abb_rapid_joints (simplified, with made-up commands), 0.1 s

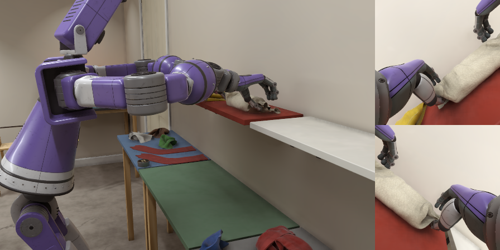R joints 113 66 -92 110 30 -43 64, 620 -262 418, 61 0 -79, 79 12 60, 37, tips 15 21 124, 21 72 125, 4 73 125, -13 73 122. L joints 111 17 -88 98 20 -77 78, 619 -55 416, 61 1 -79, -78 16 -60, 36, tips 15 -21 124, 21 -72 126, 4 -72 126, -13 -73 121. Torso joints 491. Base. Camera 17 -1287 605, 31 93 -22, 95 -32 -2
T_ROB_R: MoveAbsJ [113.4,66.4,-91.7,109.9,29.8,-42.7,63.8], v10, fine, tool0;
T_ROB_R: g_MoveTo 36.5;
T_ROB_R: Set_thumb [14.9,21.0,124.0];
T_ROB_R: Set_index [21.1,72.2,125.1];
T_ROB_R: Set_middle [4.2,72.9,124.8];
T_ROB_R: Set_ring [-12.8,73.1,121.8];
T_ROB_L: MoveAbsJ [110.5,16.8,-88.2,97.8,19.7,-76.8,77.9], v10, fine, tool0;
T_ROB_L: g_MoveTo 36.1;
T_ROB_L: Set_thumb [15.3,-21.1,124.3];
T_ROB_L: Set_index [21.2,-72.3,125.6];
T_ROB_L: Set_middle [4.2,-72.2,125.5];
T_ROB_L: Set_ring [-12.7,-72.6,121.3];
Set_torso [491.2];
Set_base [0.0,0.0,0.0];

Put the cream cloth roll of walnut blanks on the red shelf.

T_ROB_R: MoveAbsJ [114.4,66.7,-91.9,109.4,32.4,-42.6,61.9], v40, fine, tool0;
T_ROB_R: g_MoveTo 36.6;
T_ROB_R: Set_thumb [14.8,21.2,124.0];
T_ROB_R: Set_index [21.1,72.1,125.1];
T_ROB_R: Set_middle [4.2,73.5,124.9];
T_ROB_R: Set_ring [-12.7,72.3,121.7];
T_ROB_L: MoveAbsJ [110.9,17.7,-87.6,98.4,21.1,-76.9,77.1], v40, fine, tool0;
T_ROB_L: g_MoveTo 35.9;
T_ROB_L: Set_thumb [15.2,-21.4,124.3];
T_ROB_L: Set_index [21.4,-72.8,125.7];
T_ROB_L: Set_middle [4.2,-72.4,125.6];
T_ROB_L: Set_ring [-12.6,-72.0,121.6];
Set_base [-0.1,0.1,0.0];
